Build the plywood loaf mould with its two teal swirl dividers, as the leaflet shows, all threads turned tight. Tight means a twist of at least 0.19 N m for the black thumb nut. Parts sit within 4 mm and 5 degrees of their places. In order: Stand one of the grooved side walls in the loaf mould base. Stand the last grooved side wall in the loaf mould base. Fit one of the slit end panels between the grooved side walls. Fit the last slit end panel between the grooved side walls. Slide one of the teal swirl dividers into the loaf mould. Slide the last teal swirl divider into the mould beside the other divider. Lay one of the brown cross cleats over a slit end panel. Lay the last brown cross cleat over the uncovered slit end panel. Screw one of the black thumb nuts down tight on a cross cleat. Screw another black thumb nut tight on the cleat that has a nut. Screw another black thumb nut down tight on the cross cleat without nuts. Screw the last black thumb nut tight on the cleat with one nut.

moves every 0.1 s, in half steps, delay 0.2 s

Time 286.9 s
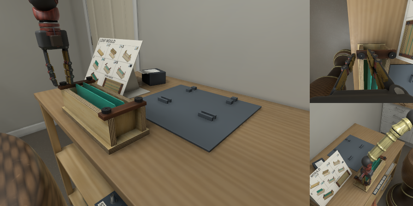C523 R409547416500600500571500571042e423409336

R500466497
R502448494
R507436488
R515430476
R527428460
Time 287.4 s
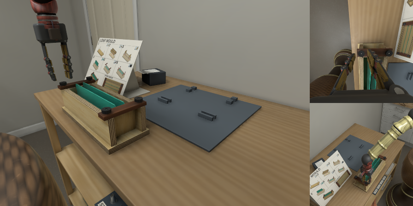C523 R409541416500600500571500571042e424406333

R535432449
R537440446
R530452455
R521468468
R511480481
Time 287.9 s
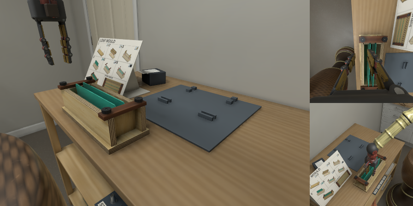C523 R417524405500600501571500571042e428395319

R507488488
R504492491
R503494492
hold
hold
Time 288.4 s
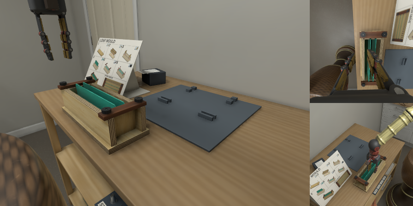C523 R419520401500600500570500571042e430392314

hold
hold
hold
hold
hold
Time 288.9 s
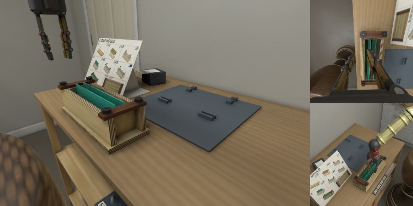C523 R419520401500600500571500571042e430392313

hold
hold
hold
hold
hold
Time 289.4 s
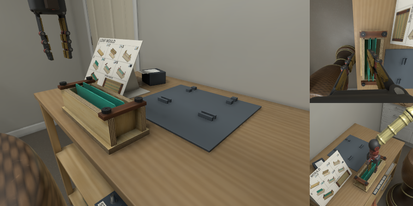C523 R419520401500600500571500571042e430392313

done
